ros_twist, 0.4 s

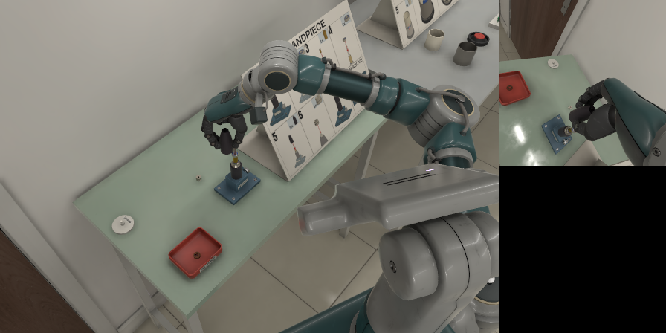R 558 -3 201, 0 0 -100, 57 82 0, 20, tips 15 28 124, 24 63 125, 6 64 125, -10 42 56, -22 41 51. Base. Camera -31 193 864, 59 -25 -77, -42 -91 -3

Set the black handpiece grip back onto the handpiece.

twist: {linear: {x: 0.043, y: -0.049, z: -0.022}, angular: {x: 0.00, y: 0.00, z: 0.00}}
gripper: {position: 0.006}
thumb: {thumb_x: 0.000, thumb_y: 0.000, thumb_z: 0.000}
index: {index_x: 0.000, index_y: 0.000, index_z: 0.000}
middle: {middle_x: 0.000, middle_y: 0.000, middle_z: 0.000}
ring: {ring_x: 0.000, ring_y: 0.000, ring_z: 0.000}
little: {little_x: 0.000, little_y: 0.000, little_z: 0.000}
cmd_vel: {linear: {x: 0.000, y: 0.000}, angular: {z: 0.000}}
